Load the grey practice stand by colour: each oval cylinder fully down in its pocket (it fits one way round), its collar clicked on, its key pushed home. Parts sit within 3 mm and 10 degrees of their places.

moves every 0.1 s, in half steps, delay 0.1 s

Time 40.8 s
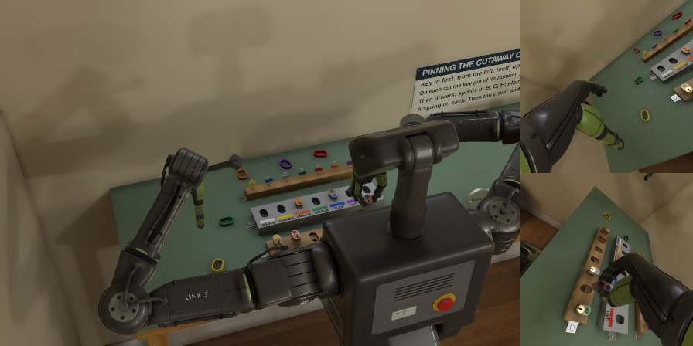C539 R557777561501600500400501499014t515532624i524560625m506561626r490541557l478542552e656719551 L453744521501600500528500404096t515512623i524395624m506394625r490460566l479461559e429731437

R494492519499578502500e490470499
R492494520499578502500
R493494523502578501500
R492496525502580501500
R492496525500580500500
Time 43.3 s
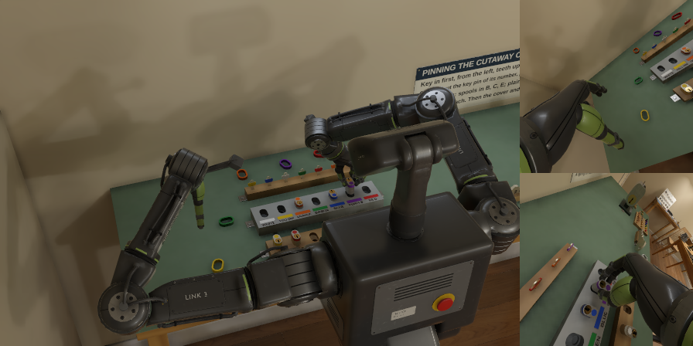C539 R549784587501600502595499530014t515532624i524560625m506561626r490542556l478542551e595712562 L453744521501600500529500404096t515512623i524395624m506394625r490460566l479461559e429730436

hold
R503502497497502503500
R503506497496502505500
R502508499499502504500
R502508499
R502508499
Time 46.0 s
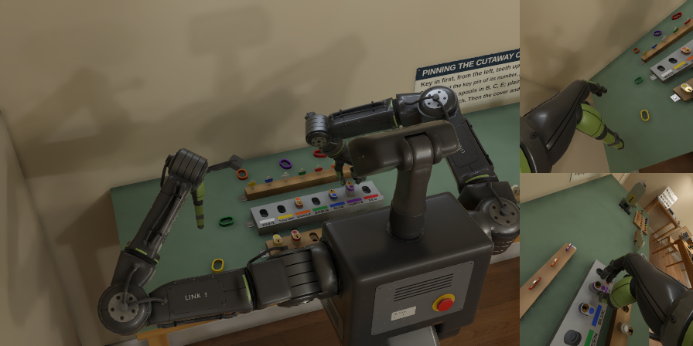C539 R549782586499600501595501530024t515527624i523566625m506567626r490541565l479539559e596711562 L453744521501600500529500404096t515512623i524395624m506394625r490460566l479461559e429730436

Rt500505500i500496500m500494500
Rt500505500i500496500m500494500
Rt500505500i500496500
Rt500504500i500496500
Rt500504499i500499500m500497499
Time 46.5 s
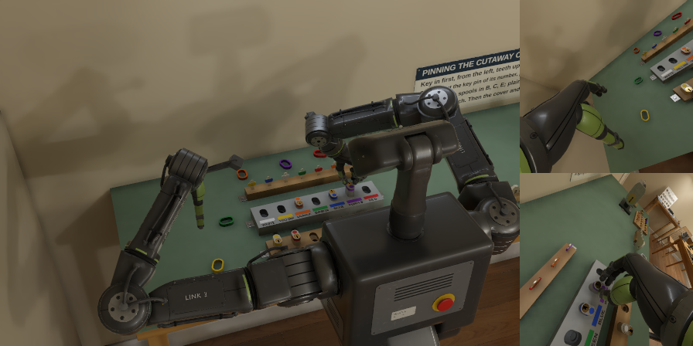C539 R549782586499600501595500530008t515535625i523560625m506557626r490541566l479539559e596711562 L453744521501600500529500404096t515512623i524395624m506394625r490460566l479461559e429730436

Rt502515495i499493498m499492497r500500498l500501499
R502500499t500505499i500498500m500498499r499500500l500501500
R502506499502500499500t501510496i499494498m500496497r500500498l500501499
R502514499503500497500t499493502i501501501m501504501r500500501l500500501
R501518498502500494500
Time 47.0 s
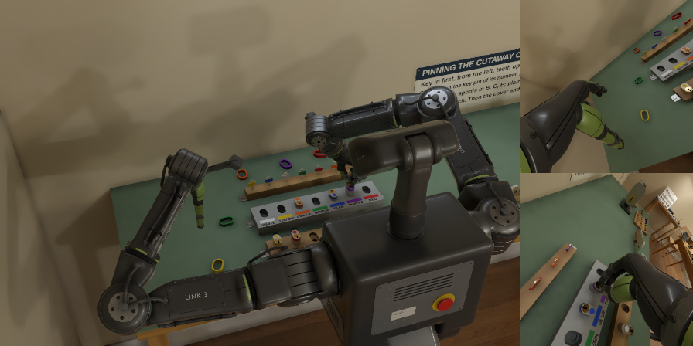C539 R549783586500600502595499530000t516544622i523555624m506553623r490541564l479540558e595712562 L453744521501600500529500404096t515512623i524395624m506394625r490460566l479461559e429730436

R501520498502500494500
R501524498502500494500t499494502e482510499
R502528499500500494500i500503501m500503502e482510497
R502528499500500494500t499494502m500504502
R503530497t499494502i500504501
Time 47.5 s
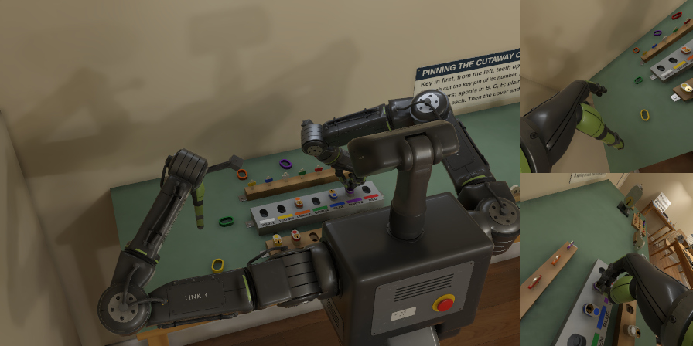C539 R549787586506600503595494530000t515540623i523555625m506554624r490541566l479539559e591714562 L453744520501600500529500404096t515512623i524395624m506394625r490460566l479461559e429730436

R502534499501500496500t499493502i501503501m500504502
R502540499500500494500t500491502m500504502
R502540499t500493502
Ri501503501
Rt500492502m500504503
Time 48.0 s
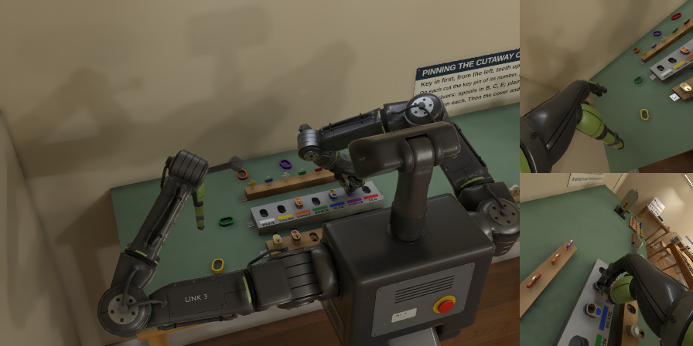C539 R549787586509599506595489529001t515539624i523556625m506556624r490541566l479539559e589715562 L453744520501600501529500404096t515512623i524395624m506394625r490460566l479461559e429730436

Rm500504503
R504536501t500484502i501510501m500512503
R504518501t500475501i502519501m500521502
R504494499495498503500t501473501i502521501m500523502
R512462493495496511500t500484500i500511500m500522503
R519438485494488519500t500502500i499499500m500505501
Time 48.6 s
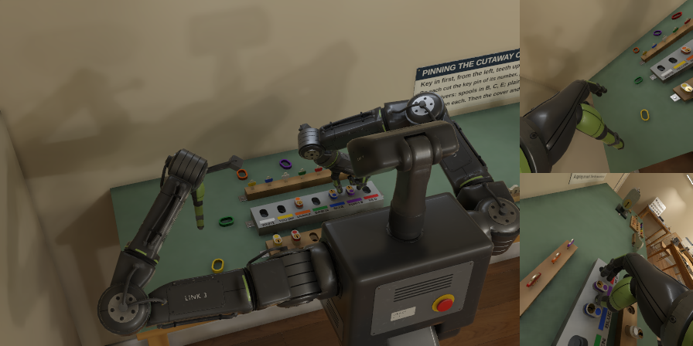C539 R549785586506600503595493531046t515515625i525575626m506577626r490541566l479539559e593713562 L453744521501600500529500404096t515512623i524395624m506394625r490460566l479461559e429730436

R518450480495462515500t500509500i499495500m500494500
R514476481498434506500i499495500m500491499e554462495
R513490485500422500500t500505500e550468492
R513492485501422498500
R516494482500422500500
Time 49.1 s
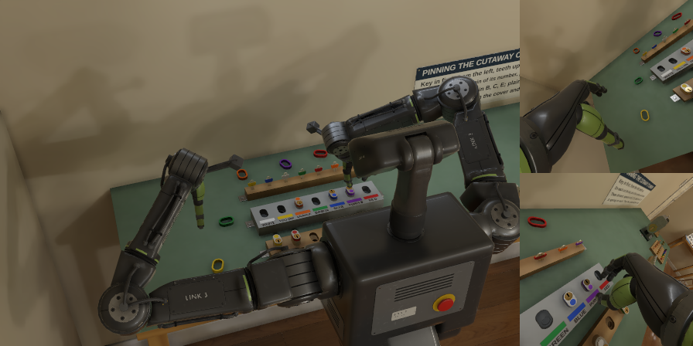C539 R553778582500600501564499577030t515524625i523569626m506570625r490541566l479539559e609703561 L453744521501600500529500404096t515512623i524395624m506394625r490460566l479461559e429731436

R519494479500422500500
R521494477500422500500e579490486
R521496477500422500500e584494484
R520496477500424500500e589506481
R519496479500424500500e592514478
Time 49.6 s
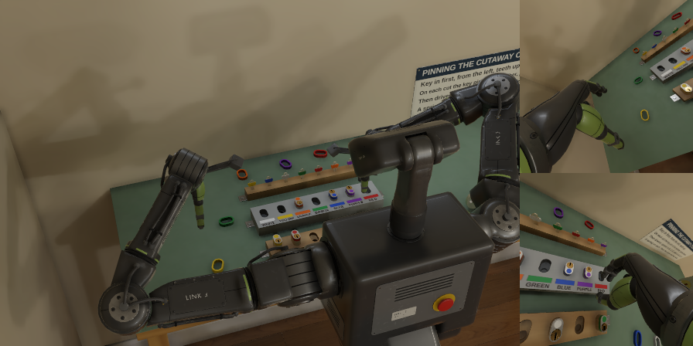C539 R558777576500600500495500600030t515524625i523569626m506570625r490541566l479539559e632702557 L453744521501600501529500404096t515512623i524395624m506394625r490460566l479461559e429731437

R521496479500422500500e597520471
R521496477500422500500e594524466
R521496477500420500500e587524461
R521496477500422500500e574522462 Le500498500
R519496479500426500500e558520467
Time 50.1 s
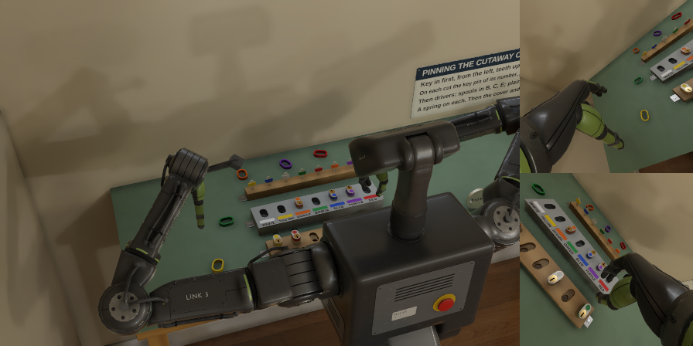C539 R563777569501600500429501571030t515524625i523569626m506570625r490541566l479539559e655708548 L453744521501600500529500404096t515512623i524395624m506394625r490460566l479461559e429730436

R516496482499430502500e544518472
R515498484499432502500e535528481
R517498484500432500500e529550494
R517500486501428498500e518556503
R515504486500424500500
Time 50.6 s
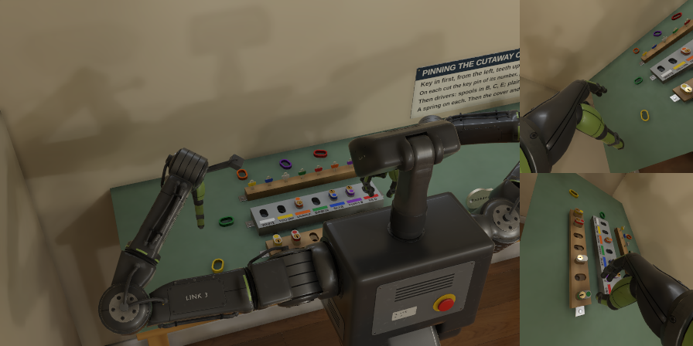C539 R567776565501600500401501513030t515524625i523569626m506570625r490541566l479539559e664718544 L453744521501600500529500404096t515512623i524395624m506394625r490460566l479461559e429731437

R513508485500428500500
R513514483500442500500
R513524483500462500500
R510538488
R508536494500496500500
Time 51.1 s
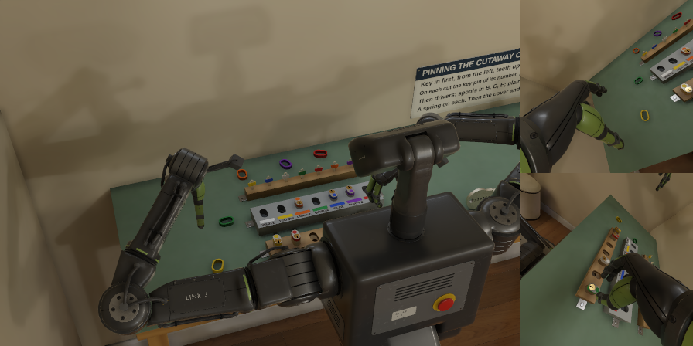C539 R570782561501600500405501470030t515524625i523569626m506570625r490541566l479539559e663724547 L453744521501600500529500404096t515512623i524395624m506394625r490460566l479461559e429731437

R505520497
hold
hold
R501498498
R501504498
R500514500
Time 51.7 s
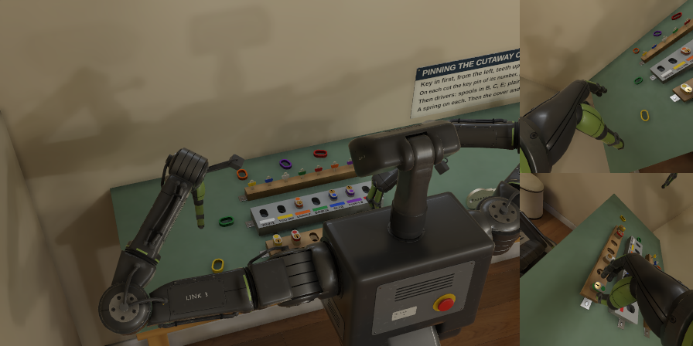C539 R571785561501600500405501470030t515524625i523569626m506570625r490541566l479539559e663725547 L453744521501600500529500404096t515512623i524395624m506394625r490460566l479461559e429731437

R500524500e494500507
R498526501
R498520501
hold
hold
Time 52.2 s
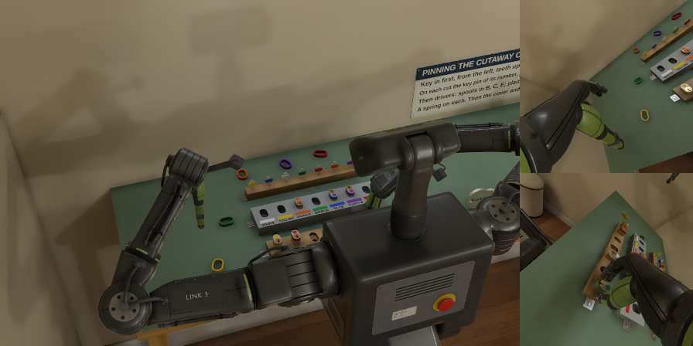C539 R570790561501600500405501470030t515524625i523569626m506570625r490541566l479539559e662726548 L453744521501600500529500404096t515512623i524395624m506394625r490460566l479461559e429730436

Rt500505500i500495500m500495500
Ri500496500m500496500
Rt500508498i500496499m500497499l500500499
Rt500505500i500494500m500495500l501500500
R502500499t500504500
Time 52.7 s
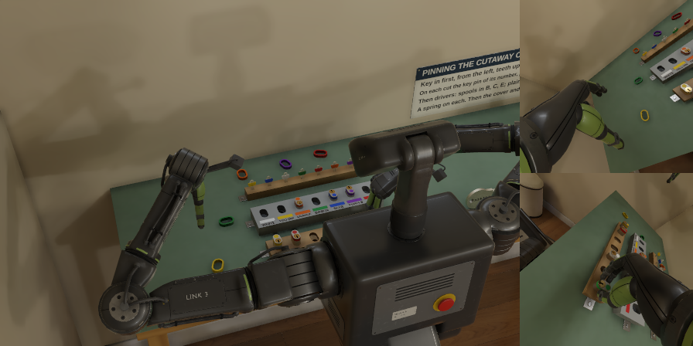C539 R570790561501600500405501470018t515531624i523564625m506565625r490541566l479539559e662726548 L453744521501600500529500404096t515512623i524395624m506394625r490460566l479461559e429730436

Rt500497500i500498500l500500501
Rt500503499i500498499m500499499
Rt501510497i499495498m500497498r500500499l500500499
Rt501516495i499492497m500494497r500500497l501500497
Rt502517495i499491497m500492497
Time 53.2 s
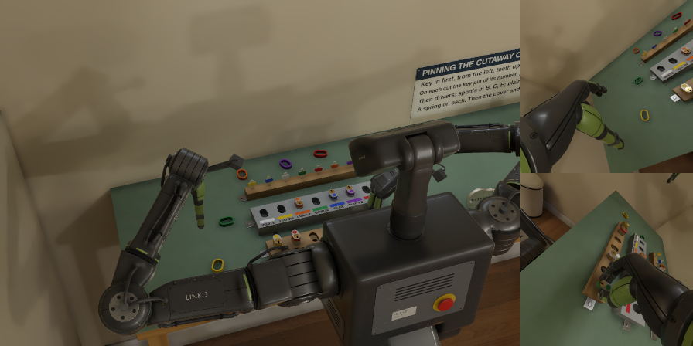C539 R570791561501600500405501470015t515532624i524562625m506563625r490541564l479539558e662726548 L453744521501600500529500404096t515512623i524395624m506394625r490460566l479461559e429730436

Rr500500497l501500497
Rt502515495r500500497
Rl500500498
Rr500500497l500500498
hold
R500494500r500501497l500501498
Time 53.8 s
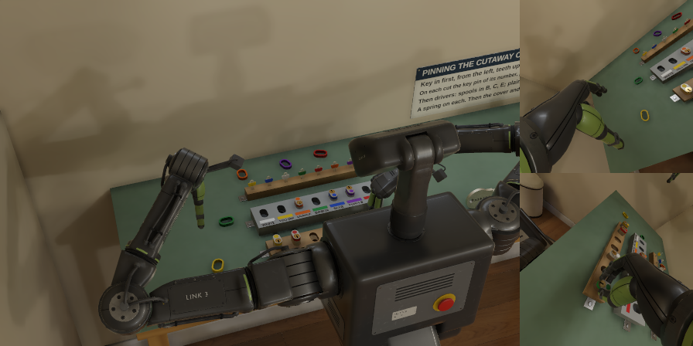C539 R570791561501600500405501470014t515533624i524561625m506562625r490540559l479539554e662726548 L453744521501600500529500404096t515512623i524395624m506394625r490460566l479461559e429730436

R500472500
R499444502
R486426504i498491497r499501498l500501498
R469424512
R441444524e443466535
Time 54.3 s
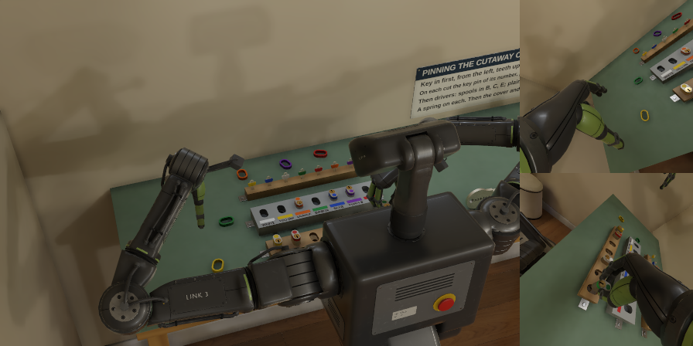C539 R568779562501600500405501470014t515533624i524561625m506562625r490542557l478541552e660722549 L453744521501600500529500404096t515512623i524395624m506394625r490460566l479461559e429730436

R415470533e419470549
R402488540e405480553
R402494540e403490546
R403494538e402496540
R407494537e405500532
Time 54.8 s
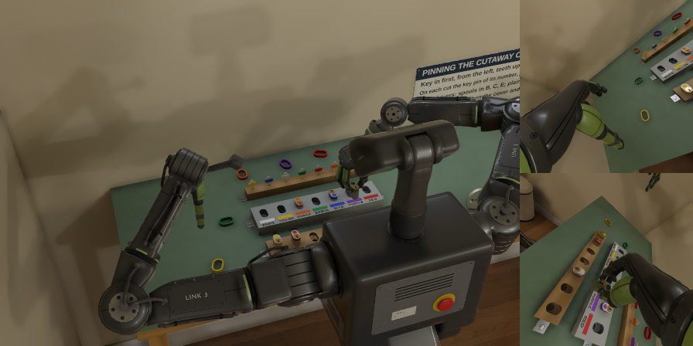C539 R544773571501600499405501470014t515533624i524561625m506562625r490542556l478541551e636717561 L453744521501600500529500404096t515512623i524395624m506394625r490460566l479461559e429731437

R422502531e418506523
R443512523e439510515
R464522514e459516511
R478530510e473518506
R490538505e484520506 Le501494496
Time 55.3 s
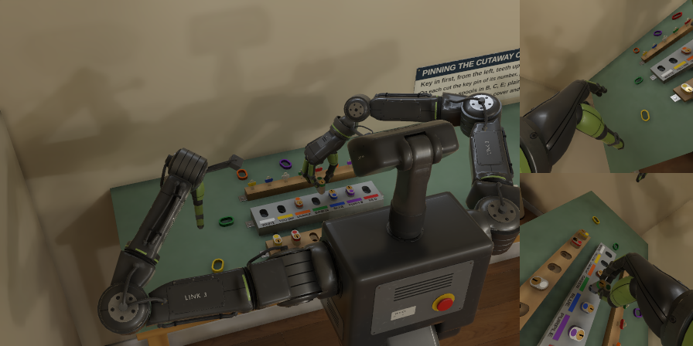C539 R527776578501600500405501470014t515533624i524561625m506562625r490542556l478541551e620720565 L453744521501600500529500404096t515512623i524395624m506394625r490460566l479461559e429731437

R498538501
R500522500
hold
R502498499
hold
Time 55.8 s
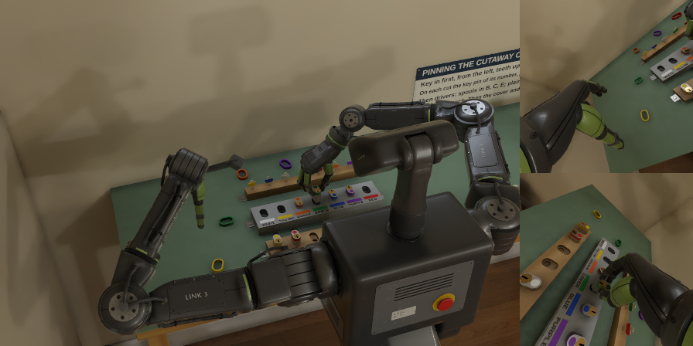C539 R525783578501600500405501470014t515533624i524561625m506562625r490542556l478541551e619723566 L453744521501600500529500404096t515512623i524395624m506394625r490460566l479461559e429730436

hold
R502502499502502501500
R502506499502506501500
R502508499
R502508499502502501500
R502510499
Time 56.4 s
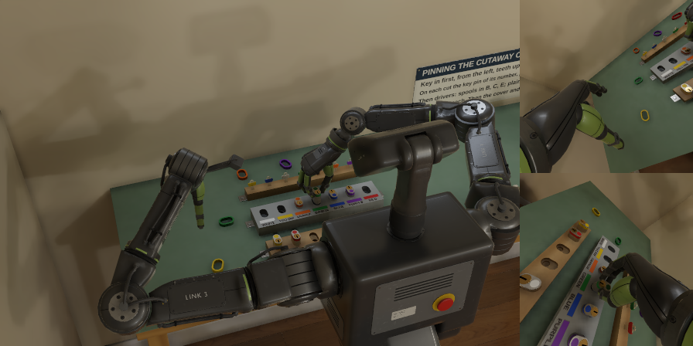C539 R526785578501600501404501473014t515533624i524561625m506562625r490542556l478541551e619723566 L453744521501600500529500404096t515512623i524395624m506394625r490460566l479461559e429730436

R502508499
R502504499
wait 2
Rt501509498i499495499m500496499r500501500
Rt500501500i500499500m500499500r500500499
Rt500498500i500502500m500502500r500499500
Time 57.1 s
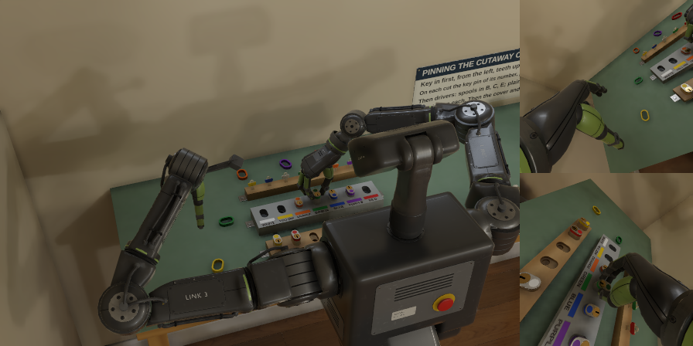C539 R525786578500600502404501473015t515532624i524562625m506562625r490542556l478541551e619724566 L453744521501600500529500404096t515512623i524395624m506394625r490460566l479461559e429730436

Rt500497500i500504500m500504500r500499500
hold
R502500499r500501500
Rt500498500i500501500r500499504l500500503
Ri500501500r500498504l500499503
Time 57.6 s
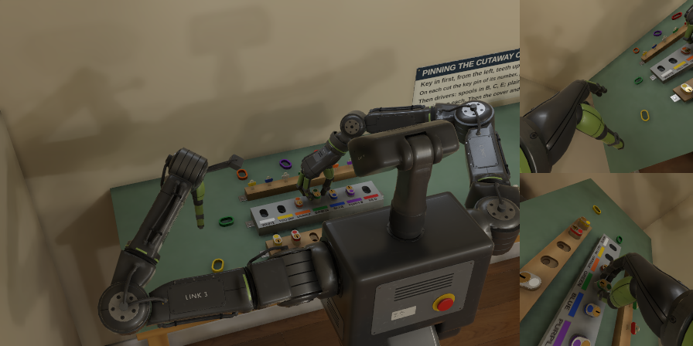C539 R526787578500600501404501473022t515529624i524566625m506566625r490542556l478541551e619724566 L453744521501600500529500404096t515512623i524395624m506394625r490460566l479461559e429730436

R502488499500498500500r500499507l501498506
R502470501498494499500t500499500r500500504l500499503
R502462501496494499500t500504500i500495500m500495500r500501506l501499505
hold
R502492499i500495500m500495500
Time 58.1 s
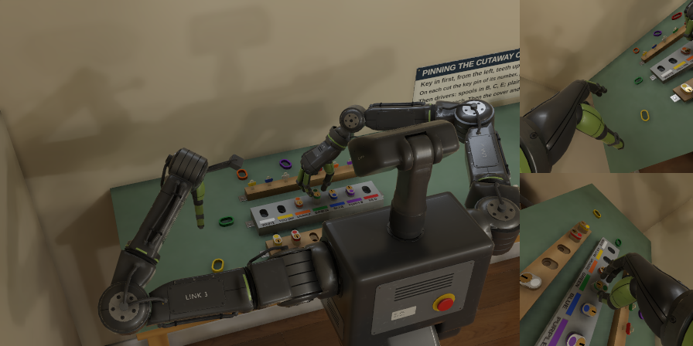C539 R526782579501600500405501470019t515529624i524564626m506564625r490540565l479539558e619723566 L453744521501600500529500404096t515512623i524395624m506394625r490460566l479461559e429730436

Rt500503500i500494500m500495500
Rt500503500i500495500m500495500
Rt500503500m500496500
Rt500503500
Rm500499500
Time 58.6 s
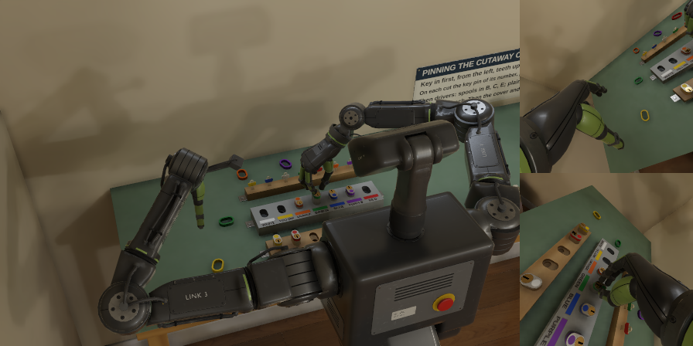C539 R526782578501600500405501470007t515534624i524557626m506557625r490541566l479539560e619723566 L453744521501600500529500404096t515512623i524395624m506394625r490460566l479461559e429730436

Rt501507498i499495498m500496498r500500499l500500499
Rt500502500i500499500m500499500l499500500
R502502499499500502500t500507498i499496499m500496499l500500499
R502510499499500504500t501515494i498493497m499493497r500500497l500500498e504504501
R502518499498500506500t499498501i500502500m500502500r500500501l501500500 Le499500502
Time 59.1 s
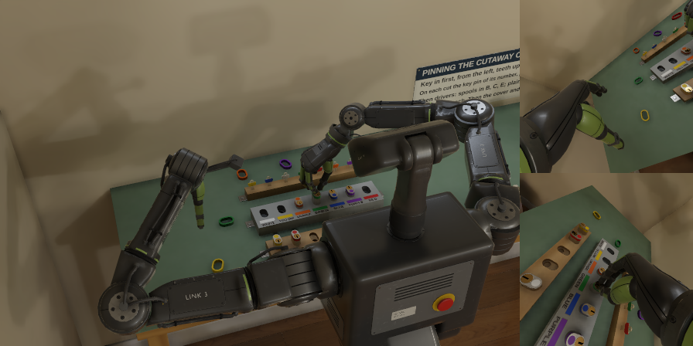C539 R526782578500600499405500470000t516541623i523553625m506553624r490541565l478539559e619724566 L453744521501600500529500404096t515512623i524395624m506394625r490460566l479461559e429729436

R504518499500500506500i501504501m500504501
R504522499501500504500r500500502
R504528499499500504500t499493502i501504501m500503502l500500501
R506532502497500503500t499492503i501504502m500504503
R506534502497500503500t499492503m501505503
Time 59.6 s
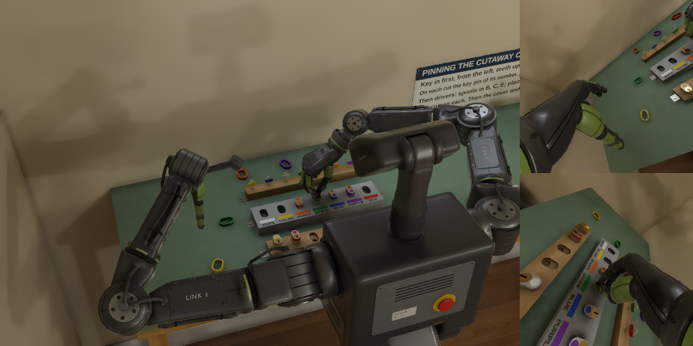C539 R525786578495600499405495470000t515541623i524556625m506553623r490540566l479539560e621728566 L453744520501600500529500404096t515512623i524395624m506394625r490460566l479461559e429729436

R504534501499500504500t499491503i500500501
R506538500499500504500i500498499m501505502
R507542498497498503500t499489503
Rt499487503
R504542499t499486503m500502501
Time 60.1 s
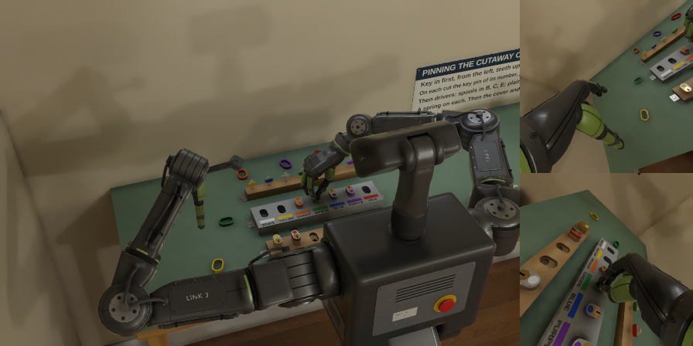C539 R525787579489599498405489470000t515543623i524556625m507558626r490540566l479539560e623731566 L453743520501600501529500404096t515512623i524395624m506394625r490460566l479461559e429729436

Rt499484504
Rt499484504m500501501
R504532499t499470503i500512500m500514501
R504512499t500465502i500513500m499518500
R503484497500500494500t500462502e494474498
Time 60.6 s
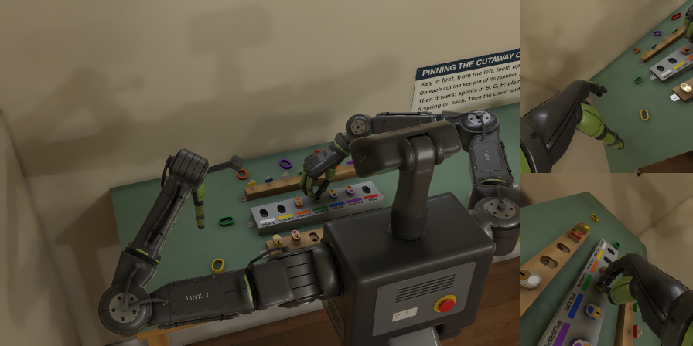C539 R525787578491600497405490469022t515529624i524565625m506568626r490540566l479539560e623730566 L453744520501600500529500404096t515512623i524395624m506394625r490460566l479461559e429729436

R497452489504500487500t500480501m500503499 Le499506504
R485428466507500485500t500506500m500497500
R473444436503500489500t500515500m500496500
R465464414t500514499m500497500
R461480407e467458492
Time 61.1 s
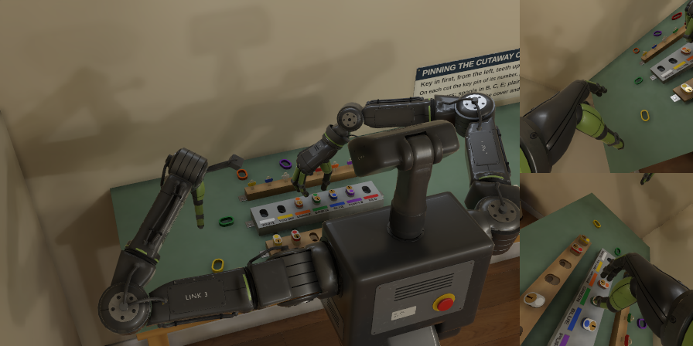C539 R519775564501600500405501470032t515522624i524569625m506570625r490540566l479539560e617716565 L453744521501600500529500404096t515512623i524395624m506394625r490460566l479461559e429730436

R462488405t500503500e463456491 Le500500500
R462494405e457460489
R468504419e457470489
R477520443 Le500498500
R488534465
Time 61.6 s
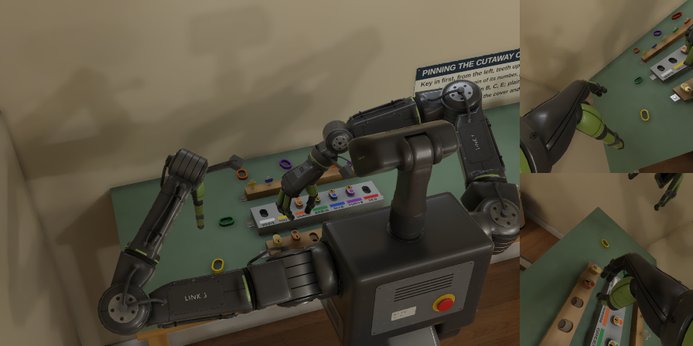C539 R511777545501600500405501470030t515524625i524569625m506569625r490540566l479539560e606707562 L453744521501600500528500404096t515512623i524395624m506394625r490460566l479461559e429731437

R497542482
R500538494
R501518498
hold
R502498499
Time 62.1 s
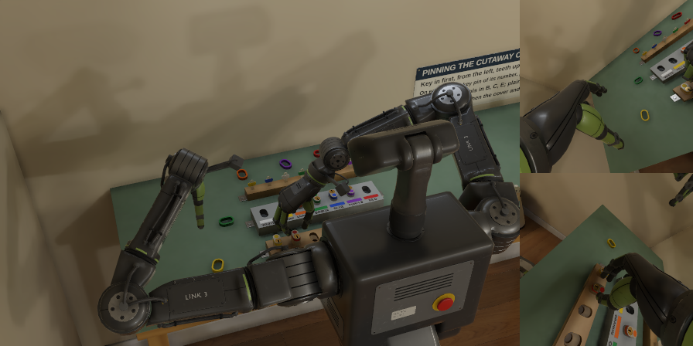C539 R510784542501600500405501470030t515524625i524569625m506569625r490540566l479539560e603709563 L453744521501600500529500404096t515512623i524395624m506394625r490460566l479461559e429730436

hold
R504504501
R504516501
R504524501
R504528501
R502522499
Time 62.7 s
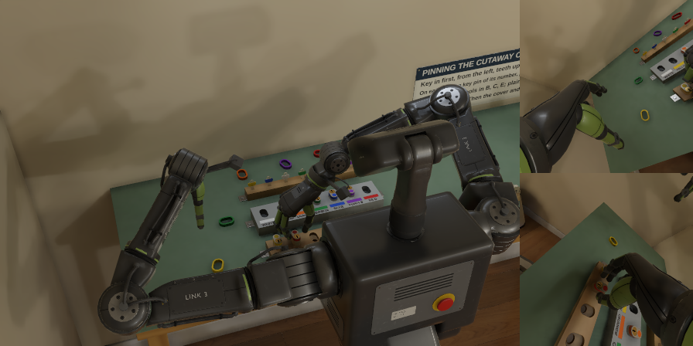C539 R511789543501600500405501470030t515524625i524569625m506569625r490540566l479539560e603712564 L453744521501600500529500404096t515512623i524395624m506394625r490460566l479461559e429730436

R502510499
hold
Rt500505500i500496500m500495500
Rm500497500
Rt501507499i499497500m500497499r500500499l500500499
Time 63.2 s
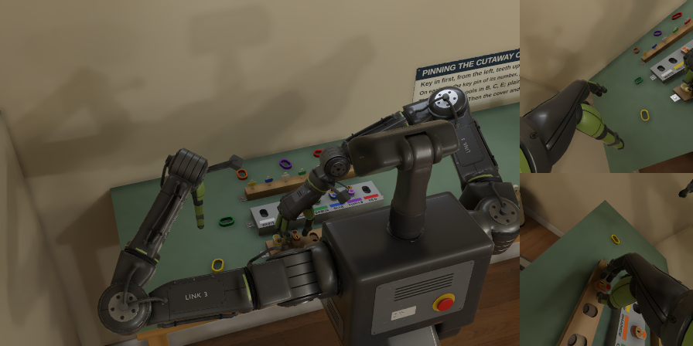C539 R511791543501600500405501470023t515527625i524566625m506566625r490540566l479539560e602713564 L453744521501600500529500404096t515512623i524395624m506394625r490460566l479461559e429730436

Rt501513497i499494499m500494498r500500497l500500497
Rt500504500i500496500m500495500r500499500l501500500
Rt499497501m500501501r500500501l500500501
Rt500503499i500499500m500500499r500500501l500500501
Rt501511496i499497499m500497498r500501498l500501498
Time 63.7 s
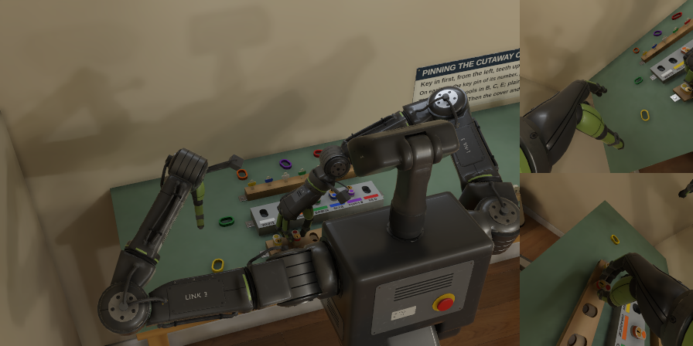C539 R511791543501600500405501470017t515532624i524563625m506564625r490540566l479539559e602713564 L453744521501600500529500404096t515512623i524395624m506394625r490460566l479461559e429730436

Rt501516495i499494498m500493497r500500497
Rt501513496r500500497l501501497
Rt501513496i499491497m500492497r500500497
Rr500500497l500500498
Rr500500497l500500498
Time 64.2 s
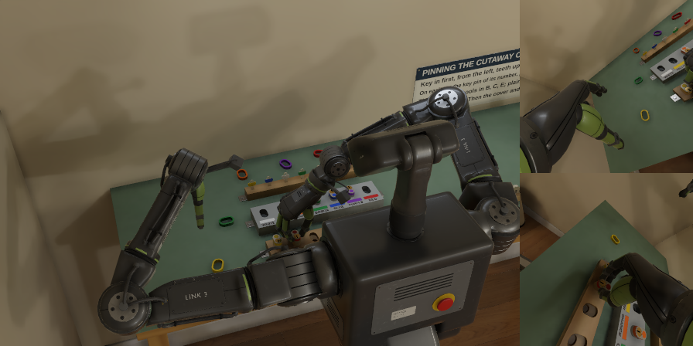C539 R511791543501600500405501470014t515533624i524562625m507563624r490540561l479540555e602713564 L453744521501600500529500404096t515512623i524395624m506394625r490460566l479461559e429730436

R502494499t501514496r500500497l500500498
R502472499e502482494
R504444501r500501497l500501498 Le499504502
R512426508
R525424520
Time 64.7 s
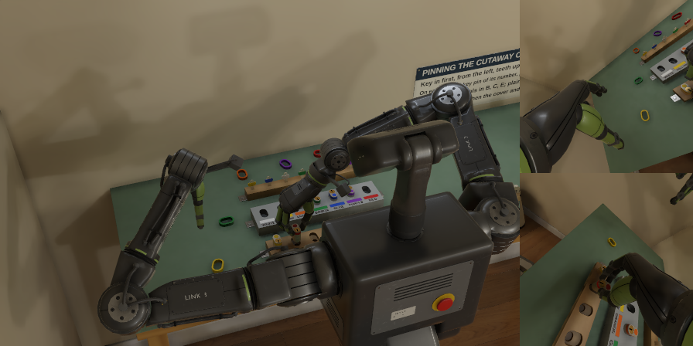C539 R512781543501600500405501470014t515533624i524562625m507563624r490541557l479541552e605708563 L453744521501600500529500404096t515512623i524395624m506394625r490460566l479461559e429730436

R548444542m499493498r499501499l500501499
R568470560e575512502
R578488567500500500500e577520500 Le500498500
R581496570r500502499l500500499e576526498
R581496570e571528494
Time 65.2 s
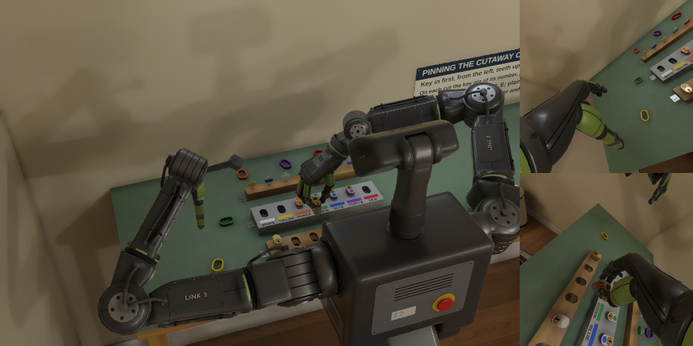C539 R529773559500600500405500470014t515533624i524562625m506563625r490542556l478542551e625712563 L453744521501600500529500404096t515512623i524395624m506394625r490460566l479461559e429730436

R580496568e563526492 Le499502502
R579496570e555524490
R579498570e550522488
R579496570e543520488 Le500500500
R577498565e537516488
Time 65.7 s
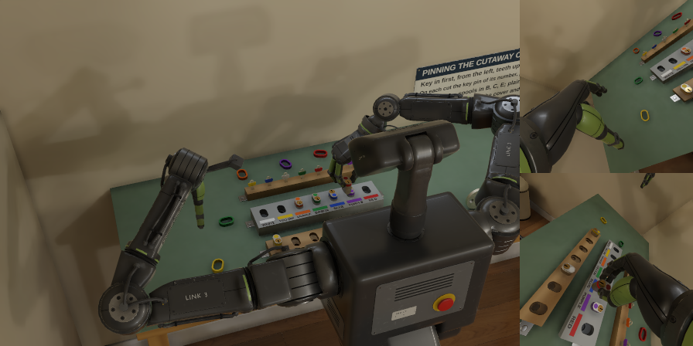C539 R552773581500600500405500470014t515533624i524562625m506563625r490543556l478542551e641719560 L453744521501600500529500404096t515512623i524395624m506394625r490460566l479461559e429731437

R565504555
R547514539501500498500
R530524526
R520530517
R514536508
